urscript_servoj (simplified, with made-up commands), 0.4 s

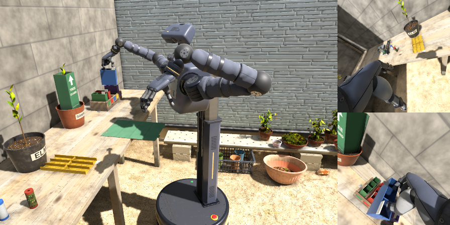R joints 74 96 -47 94 80 -80 16, 442 -602 308, 3 -5 -100, 95 -32 5, 22, tips 15 20 124, 15 70 126, 7 44 63, -10 42 56, -22 42 51. L joints 63 119 -27 127 113 -76 21, 317 411 351, 0 0 -100, -100 0 0, 96, tips 15 12 123, 21 -106 124, 4 -106 125, -13 -107 122, -28 -104 102. Torso joints 688. Base. Camera 529 1264 688, -26 -88 -39, -95 30 -4
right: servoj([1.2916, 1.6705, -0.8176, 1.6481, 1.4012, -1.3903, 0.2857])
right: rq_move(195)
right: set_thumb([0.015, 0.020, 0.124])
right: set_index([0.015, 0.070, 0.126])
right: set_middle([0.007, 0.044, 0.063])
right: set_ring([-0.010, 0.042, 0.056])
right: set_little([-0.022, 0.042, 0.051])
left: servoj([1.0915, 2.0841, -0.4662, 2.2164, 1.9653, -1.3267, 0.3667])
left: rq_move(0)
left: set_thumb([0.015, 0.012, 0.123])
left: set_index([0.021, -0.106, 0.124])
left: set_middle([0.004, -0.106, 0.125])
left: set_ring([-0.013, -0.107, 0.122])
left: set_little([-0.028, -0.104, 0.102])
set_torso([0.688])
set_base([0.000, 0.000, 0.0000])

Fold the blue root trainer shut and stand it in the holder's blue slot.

right: servoj([1.2961, 1.4719, -0.7545, 1.2535, 1.2417, -1.4447, 0.1984])
right: rq_move(235)
right: set_thumb([0.016, 0.028, 0.123])
right: set_index([0.016, 0.062, 0.123])
right: set_middle([0.007, 0.044, 0.064])
right: set_ring([-0.011, 0.042, 0.056])
left: servoj([1.1056, 2.0920, -0.4894, 2.2256, 1.9625, -1.3160, 0.3620])
set_torso([0.692])
